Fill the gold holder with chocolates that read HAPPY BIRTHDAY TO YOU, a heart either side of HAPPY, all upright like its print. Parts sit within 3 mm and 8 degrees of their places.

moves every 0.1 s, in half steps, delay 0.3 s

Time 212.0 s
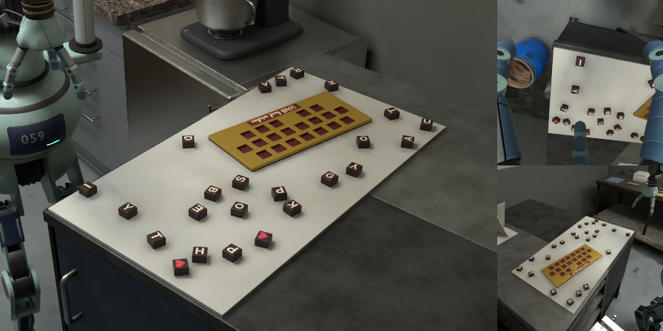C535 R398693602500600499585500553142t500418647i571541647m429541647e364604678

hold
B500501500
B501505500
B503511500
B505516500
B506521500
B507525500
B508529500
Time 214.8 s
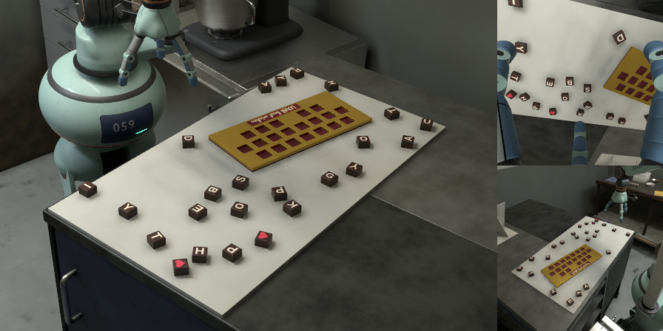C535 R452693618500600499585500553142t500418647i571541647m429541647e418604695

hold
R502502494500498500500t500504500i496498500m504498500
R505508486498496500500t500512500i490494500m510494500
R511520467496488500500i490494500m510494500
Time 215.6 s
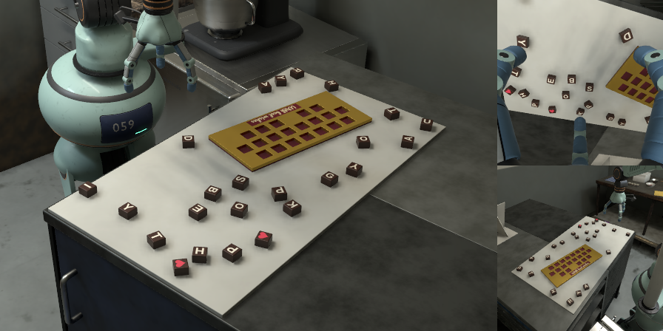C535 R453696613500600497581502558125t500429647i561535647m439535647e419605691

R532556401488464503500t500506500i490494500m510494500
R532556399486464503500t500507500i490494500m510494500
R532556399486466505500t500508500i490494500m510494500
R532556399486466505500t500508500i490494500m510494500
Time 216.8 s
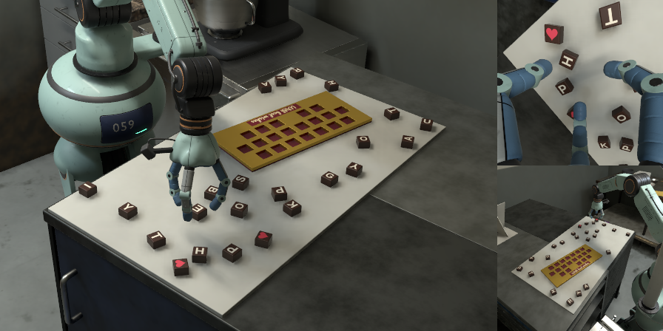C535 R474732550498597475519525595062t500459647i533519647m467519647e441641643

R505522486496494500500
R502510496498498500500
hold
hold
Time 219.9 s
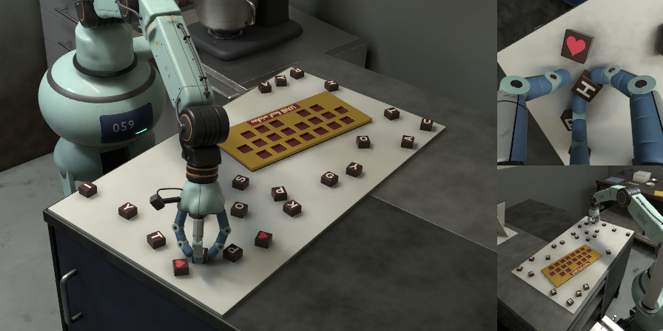C535 R476749540498595469506531595027t500480645i520510646m480510646e445659634

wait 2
R500486500
R500470504
R505454518502508498500
R515448535504520496500
R529456564507538491500
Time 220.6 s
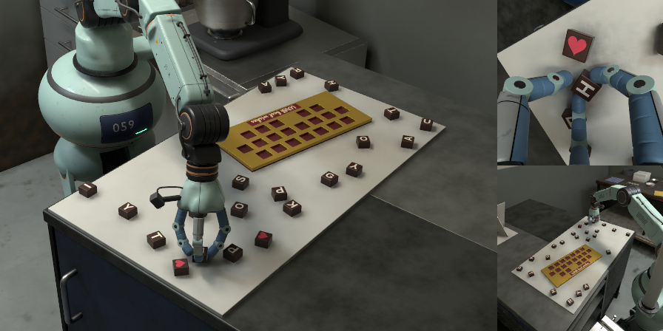C535 R476747540498595469506531595026t500482645i520509646m480509646e445658634

R540472593511554489500
R545486611513566489500
R550496620515572491500
R552500626515576493500
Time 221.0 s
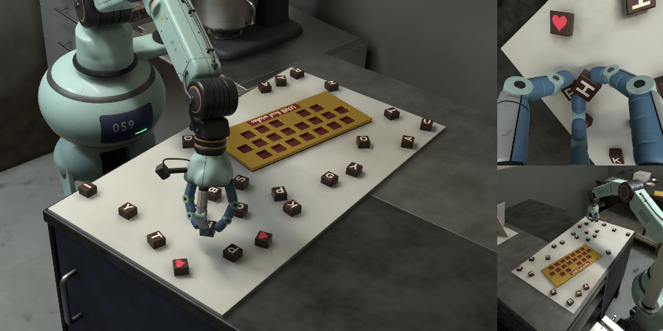C535 R480738550497596473527526593026t500482645i520509646m480509646e445649639

R552500626514576495500
R552500626514576497500
R552500626512578499500
R552500626512578501500
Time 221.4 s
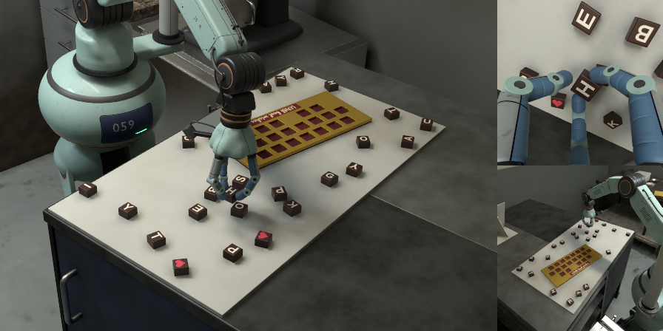C535 R491737576493599485572515568026t500482645i520509646m480509646e450639650

R552500624512576503500
R552502624510576505500
R552502624509576509500
R554500626509576511500
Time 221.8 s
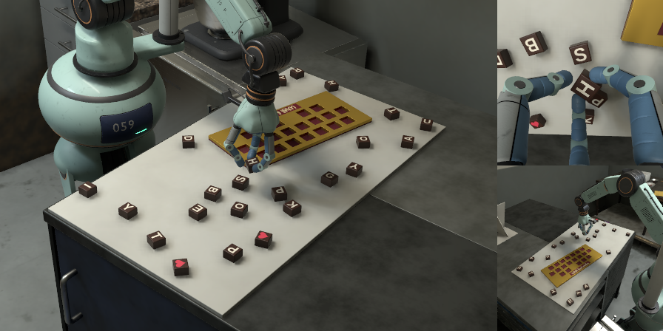C535 R502737603489599498598511519026t500482645i520509646m480509646e455633660

R554502626509576513500
R552506622507574515500
R547514617505570516500
R540524595505558514500
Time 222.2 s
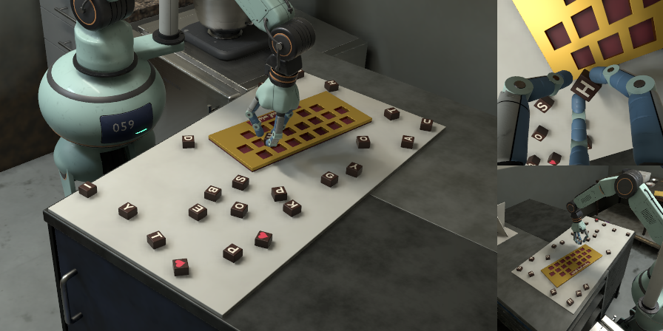C535 R513737631485598511592518465026t500482645i520509646m480509646e461631669

R530530570505542512500
R517526541505524508500
R507518517502510502500
R502508506
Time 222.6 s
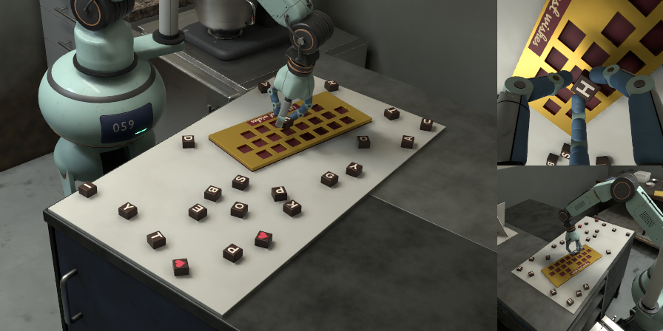C535 R522740653482596521564528428026t500482645i520509646m480509646e468632675

hold
R500500500500500500500
hold
R500502498
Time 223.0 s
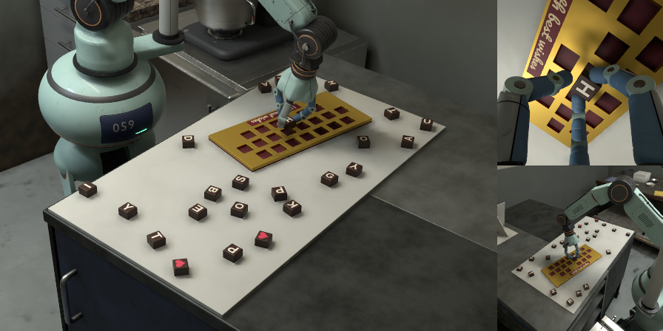C535 R523743657482595524558530424026t500482645i520509646m480509646e471635676

R502506500498500500500
R504510500494500500500
R502514500
R500518500
R500516500
R500512500
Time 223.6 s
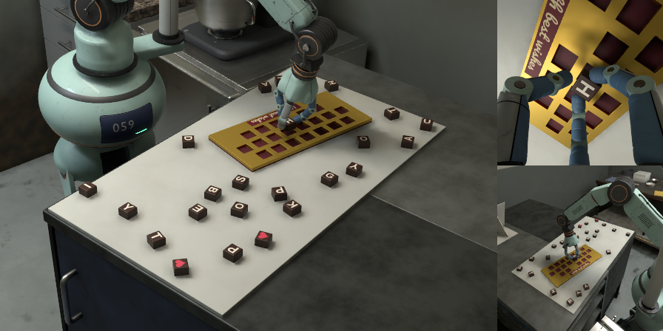C535 R524745657482596522557528423026t500482645i520509646m480509646e471635677

R500508500
hold
hold
hold
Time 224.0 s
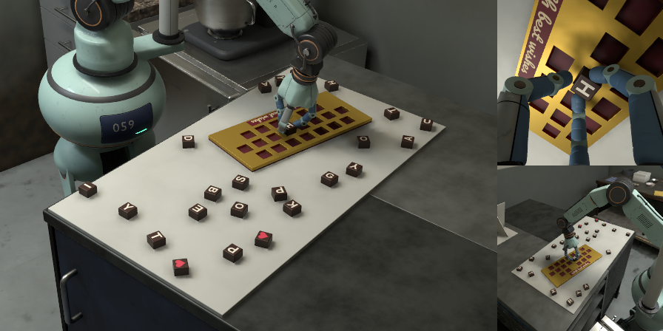C535 R524748657482596521558528423026t500482645i521509646m480509646e472636676

Rt500497501i497501499m503501499
Rt500493501i501504500m498503500
Rt500491502i504505501m495505501
Rt500493501i504505501m495505500
Ri505505501
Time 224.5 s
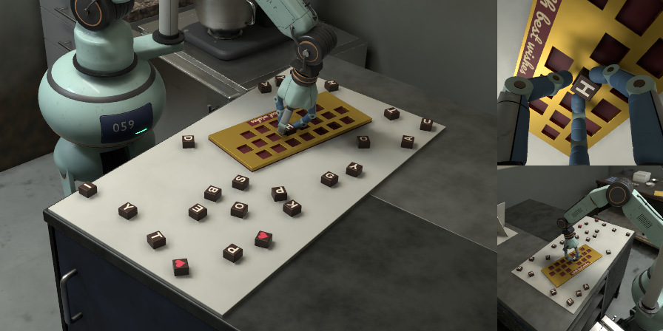C535 R524748657482596521558528423026t500481645i520509646m480509646e473637676

Rt500498500i504505501m497504500
Ri504505501m497503501
R500500500i504505501
R500488500
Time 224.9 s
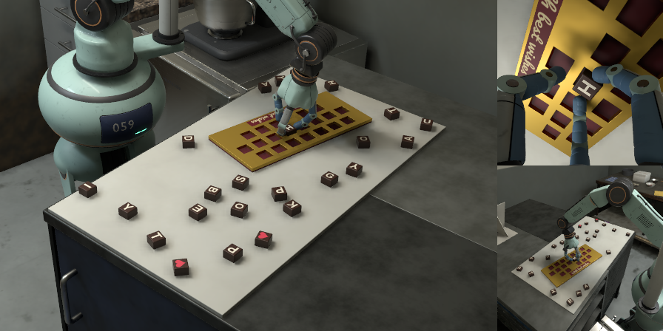C535 R524748657482596521558528423038t500472647i523512646m476513646e472637676

R500478500i504504501
R502482500i500499500m501499500
Ri498498500
R500500500i498497500
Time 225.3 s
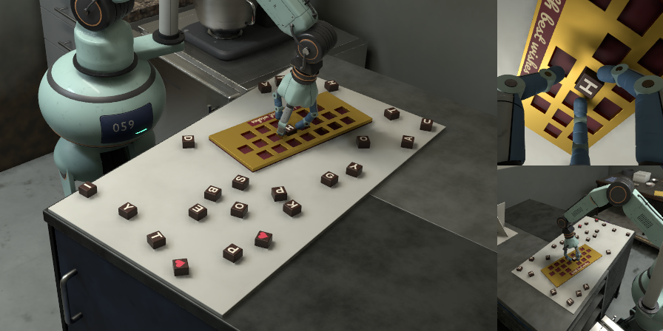C535 R524746657482596521558528423044t500472647i526517647m474516647e472636676

Rm501499500
Rt500494500i505502500m495502500
R498492506500498498500t500491500i507504500m493504500
R499484518500492496500
R500472548499478492500t500496500
